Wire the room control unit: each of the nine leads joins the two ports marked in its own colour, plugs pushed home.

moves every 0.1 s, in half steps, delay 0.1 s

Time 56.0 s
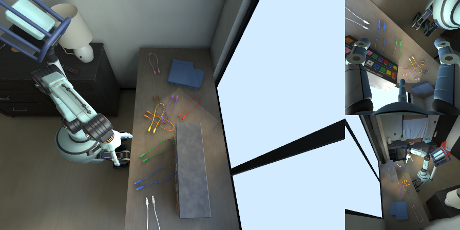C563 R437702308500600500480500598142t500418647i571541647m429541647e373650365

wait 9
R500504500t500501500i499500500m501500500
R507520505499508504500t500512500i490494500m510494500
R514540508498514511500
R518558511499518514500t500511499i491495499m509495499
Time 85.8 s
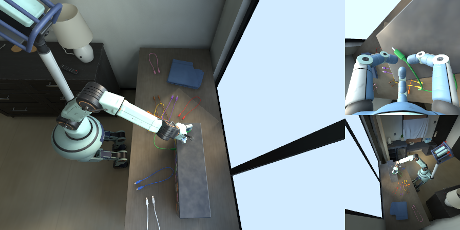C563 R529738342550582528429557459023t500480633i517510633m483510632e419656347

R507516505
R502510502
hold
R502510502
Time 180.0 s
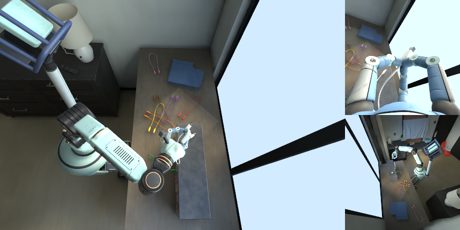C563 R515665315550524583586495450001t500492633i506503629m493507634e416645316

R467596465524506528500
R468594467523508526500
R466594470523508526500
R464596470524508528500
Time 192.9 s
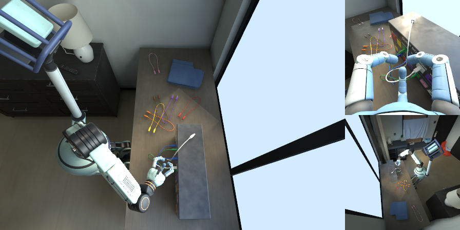C563 R499734298545545577562547437023t500480633i517509632m483510633e425654302

R537480534470486489500
R537480536469486487500
R539482535469484487500
R539484537469484487500
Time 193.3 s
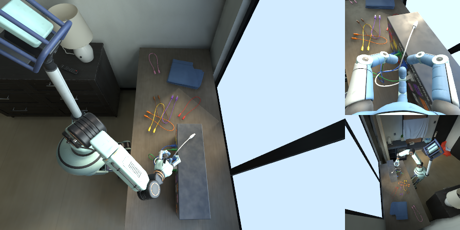C563 R508729306541560569574523436023t500480633i517509632m483510633e424650312

R540488539471484487500
R538490542471484487500
R538492542469484487500
R541494543469484487500
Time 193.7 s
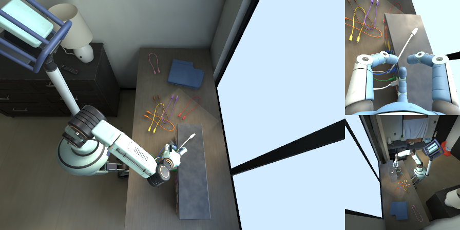C563 R517727314539571559582502443023t500480633i517510632m483510633e424649318

R539498546471484487500
R537500546471484485500
R535502544473486487500
R532506541475488488500
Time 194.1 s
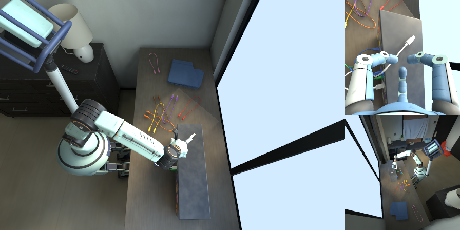C563 R524727323540578548587484454023t500480633i517510632m483510633e424648323

R526518532482490491500
R521530525487492494500
R513532514
R507526507498500498500
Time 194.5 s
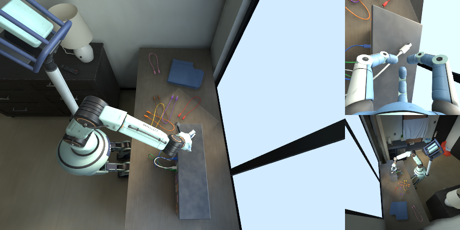C563 R530731330541582540589472464023t500480633i517510632m483510633e426649326

R502516502
R500506500
hold
hold
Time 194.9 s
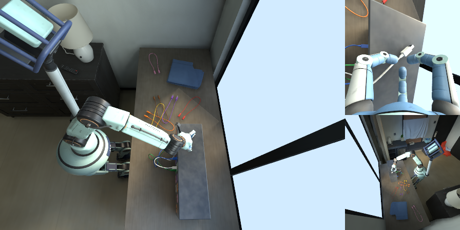C563 R531735331542582539589471465023t500480633i517510632m483510633e428650326

R508514513500506500500
R517528523500510500500
R516530521500508500500
R512524512
